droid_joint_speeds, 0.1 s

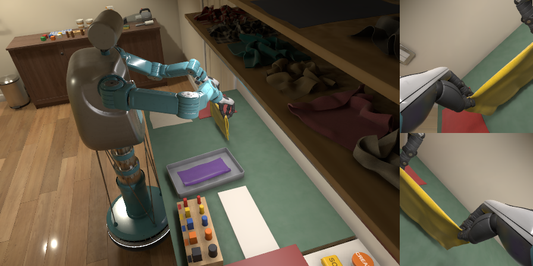R joints 89 33 -101 93 48 -59 72, 573 -134 186, 0 0 -100, 100 7 0, 1, tips 15 35 126, 21 51 126, 5 51 126. L joints 54 16 -51 89 21 -84 47, 574 84 186, 0 0 -100, -100 2 0, 1, tips 15 -34 125, 22 -50 125, 6 -50 125. Torso joints 367. Base. Camera 117 -1312 1033, 20 77 -60, 95 -29 -6

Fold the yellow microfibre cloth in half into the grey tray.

[0.00, 0.00, 0.00, 0.00, 0.00, 0.00, 0.00, 1.00, 0.000, 0.000, 0.000, 0.000, 0.000, 0.000, 0.000, 0.000, 0.000, 0.00, 0.00, 0.00, 0.00, 0.00, 0.00, 0.00, 1.00, 0.000, 0.000, 0.000, 0.000, 0.000, 0.000, 0.000, 0.000, 0.000, 0.000, 0.000, 0.000, 0.00]
